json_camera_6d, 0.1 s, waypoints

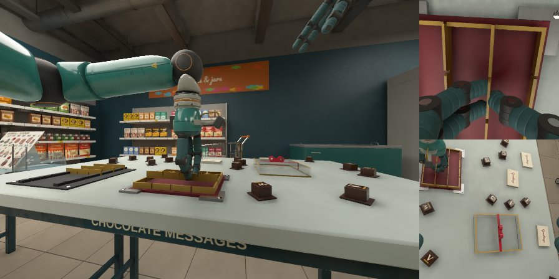R 257 -258 351, -47 79 39, 20 -34 92, 126, tips 0 -75 146, 12 74 147, -12 74 147. L -48 78 326, 1 100 8, -21 8 -98, 0, tips 0 6 144, 12 -7 146, -12 -7 146. Base. Head 20 0. Camera 111, 0 -100 0
{"right": {"position": [0.257, -0.258, 0.351], "rotation": [-0.859, -0.512, -0.001, 0.202, -0.339, 0.919], "gripper": 0.126, "thumb": [0.000, -0.075, 0.146], "index": [0.012, 0.074, 0.147], "middle": [-0.012, 0.074, 0.147]}, "left": {"position": [-0.048, 0.078, 0.326], "rotation": [0.978, 0.008, -0.206, -0.206, 0.076, -0.976], "gripper": 0.000, "thumb": [0.000, 0.006, 0.144], "index": [0.012, -0.007, 0.146], "middle": [-0.012, -0.007, 0.146]}, "base": [0.000, 0.000, 0.000], "head": [0.354, -0.001]}

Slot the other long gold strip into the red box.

{"right": {"position": [0.257, -0.258, 0.351], "rotation": [-0.861, -0.509, -0.004, 0.196, -0.339, 0.920], "gripper": 0.126, "thumb": [0.000, -0.075, 0.146], "index": [0.012, 0.074, 0.147], "middle": [-0.012, 0.074, 0.147]}, "left": {"position": [-0.048, 0.078, 0.324], "rotation": [0.978, -0.002, -0.207, -0.207, 0.069, -0.976], "gripper": 0.000, "thumb": [0.000, -0.015, 0.131], "index": [0.012, 0.010, 0.137], "middle": [-0.012, 0.010, 0.137]}, "base": [0.000, 0.000, 0.000], "head": [0.354, -0.010]}
